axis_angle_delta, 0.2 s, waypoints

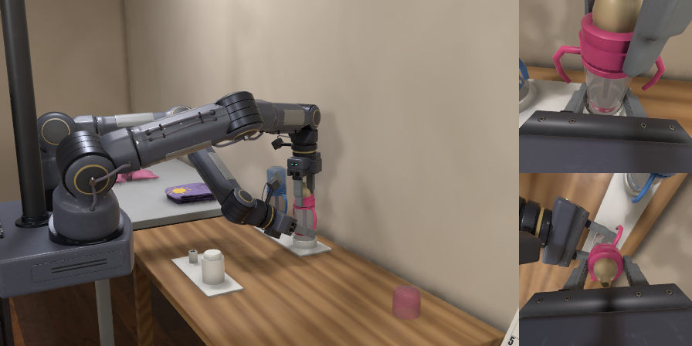R 654 -80 141, 0 0 -100, 85 53 0, 57. L 655 -81 51, 90 0 -44, 1 -100 1, 54. Base. Camera -165 -1463 595, 43 87 -23, 89 -45 -2

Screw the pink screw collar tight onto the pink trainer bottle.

right position: 0.0 0.0 0.1; rotation: 0.00 0.00 -1.00 25.5; gripper: 5.2
left position: 0.0 0.0 0.0; rotation: 0.79 -0.33 0.52 0.3; gripper: 4.9
base: 0.0 0.0 0.0
